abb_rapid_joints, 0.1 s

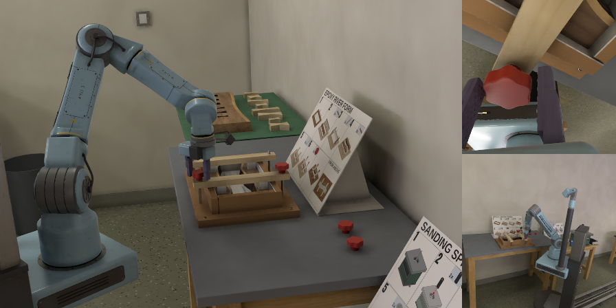R joints -43 40 -71 123 -114 -63 -49, 457 -57 112, 0 0 -100, 16 -99 0, 52. Torso joints 500. Base. Camera -559 -1313 693, 63 71 -31, 74 -67 -5
MoveAbsJ [-43.3,39.8,-71.1,122.9,-114.4,-62.6,-48.8], vmax, fine, tool0;
g_MoveTo 51.6;
Set_torso [500.3];
Set_base [0.0,0.0,0.0];

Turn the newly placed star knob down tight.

MoveAbsJ [-41.4,37.9,-66.7,121.1,-118.0,-60.5,-73.0], vmax, fine, tool0;
Set_base [0.0,-0.1,0.0];
